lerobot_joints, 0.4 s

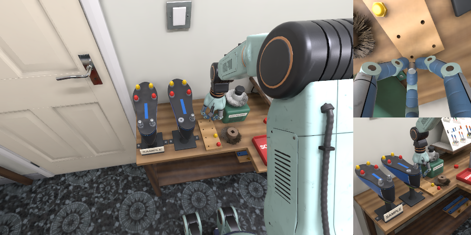R joints 4 27 97 1 45 -35, 493 -40 53, 0 -1 -100, 87 50 -1, 12, tips 0 -14 146, 12 7 146, -12 7 146. Torso joints 164. Base. Head -9 52. Camera 55 198 647, 61 -10 -79, -16 -99 0
{"j1.pos": 4.3, "j2.pos": 27.0, "j3.pos": 96.6, "j4.pos": 0.6, "j5.pos": 45.4, "j6.pos": -34.7, "grip.pos": 8, "thumb_x.pos": 0.0, "thumb_y.pos": -14.4, "thumb_z.pos": 145.7, "index_x.pos": 12.0, "index_y.pos": 7.1, "index_z.pos": 145.7, "middle_x.pos": -11.6, "middle_y.pos": 6.7, "middle_z.pos": 145.9, "t1.pos": 163.5, "forward.pos": 0.0, "left.pos": 0.0, "turn_left.pos": 0.0, "pan.pos": -9.2, "tilt.pos": 52.0}

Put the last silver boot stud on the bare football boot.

{"j1.pos": 4.4, "j2.pos": 19.3, "j3.pos": 92.6, "j4.pos": 0.6, "j5.pos": 57.2, "j6.pos": -34.7, "grip.pos": 0, "thumb_x.pos": 0.0, "thumb_y.pos": -4.4, "thumb_z.pos": 140.8, "index_x.pos": -0.7, "index_y.pos": 0.3, "index_z.pos": 139.1, "middle_x.pos": 1.1, "middle_y.pos": -0.7, "middle_z.pos": 138.2, "t1.pos": 163.6, "forward.pos": 0.1, "left.pos": -0.1, "turn_left.pos": 0.0, "pan.pos": -9.2, "tilt.pos": 52.0}
